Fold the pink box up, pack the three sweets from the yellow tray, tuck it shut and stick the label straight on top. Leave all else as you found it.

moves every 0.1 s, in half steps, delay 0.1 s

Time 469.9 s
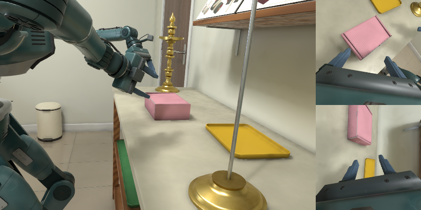C514 R497534442562544564531410531060e453485337 L485534518545582464446492416100e397497579

R493500466503490497500 L426482516524476509500
R499500487501496497500 L470492507511490504500
R502502499 L496500502
L502500499501500502500
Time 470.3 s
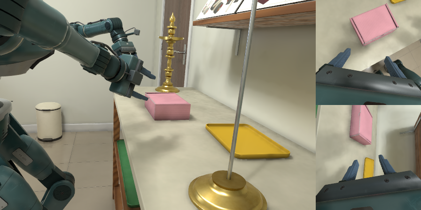C514 R496534438560542568528409531060e446486332 L475531520546586478456500410100e392494580

L499500498
hold
hold
hold
hold
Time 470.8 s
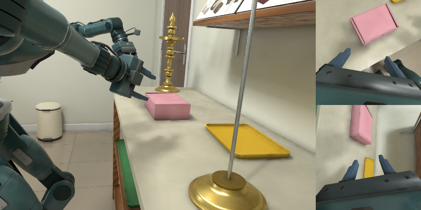C514 R496534438560542568528409531060e446486332 L475531520545586478456500410100e393494580

B500498499
B500494498
B500491497
B500487496
B500484495
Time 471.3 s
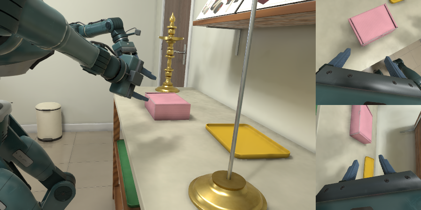C514 R496534434561542567528409531060e446486328 L476531517545586478456500410100e395494576

B500481495
B500478494
B500475493
B501473491
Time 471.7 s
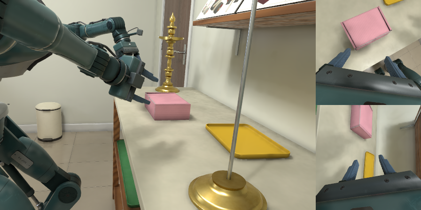C514 R498534424562542566529409531060e446486317 L480531506545586477454500411100e399494567

B501471491
B500468490
B500466490
B500465489
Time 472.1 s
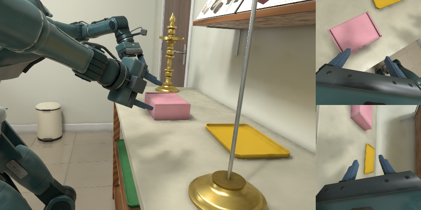C514 R501534408564542564530409530060e446486302 L484531491544586476452500413100e406494553

B500463489
B500462489
B500461488
B500461488
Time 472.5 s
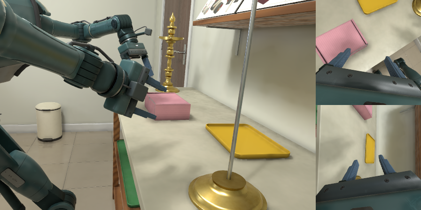C514 R503534388566542562531409529060e445486283 L490531471543586474449500414100e414494536

B500461488
B500461488
B500462488
B500463489
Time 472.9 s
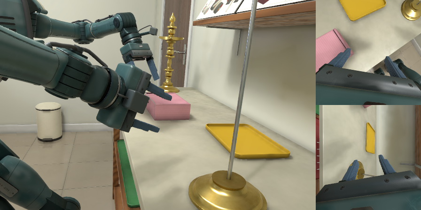C514 R505534366568542560532409528060e442486265 L495531450542586473445500416100e421494518

B500464489
B500465489
B500466490
B500468491
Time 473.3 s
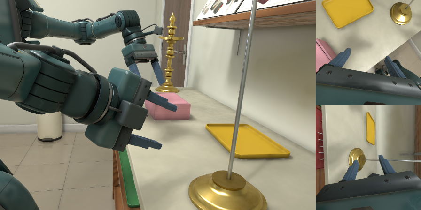C514 R506534347570542557533409527060e440486247 L498531431541586471443500418100e427494501

B500470491
B501473492
B501476493
B500479493
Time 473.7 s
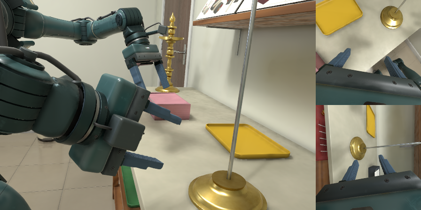C514 R506534331572542556533409526060e438486234 L501531415541586470441500420100e431494488

B500482494
B500485495
B500488496
B500491497
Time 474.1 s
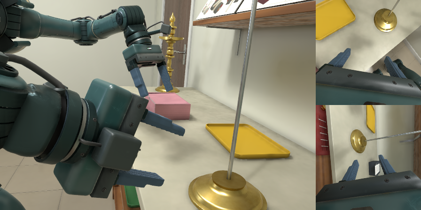C514 R506534322573542554534409525060e436486227 L502531406540586470439500421100e433494481

B500494499
hold
hold
R508500499500502500478
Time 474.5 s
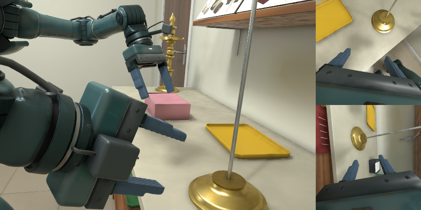C514 R506534319573542554534409525060e436486225 L502531403540586470439500421100e434494479

R548502485500514500500
R592504470500526500500
R613504463500530500500
R614504462500532500500e555490535
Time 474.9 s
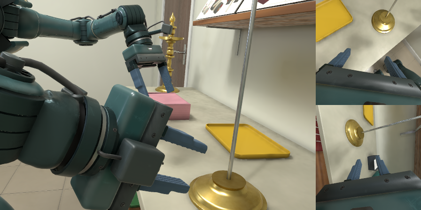C514 R519534315579542545537409521038e444486229 L502531404540586469439500421100e434494479

R614504460500532500500
R614502460500532500500
R614504460500532500500
R605502464498530501500
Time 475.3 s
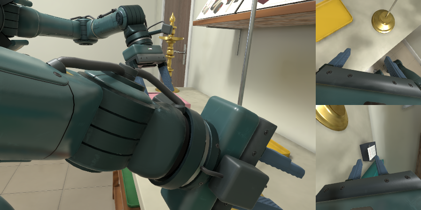C514 R544535306587542525541409511038e456485238 L502531404540586469439500421100e434494479

R565500478498518501500
R523500492500508500500
hold
hold
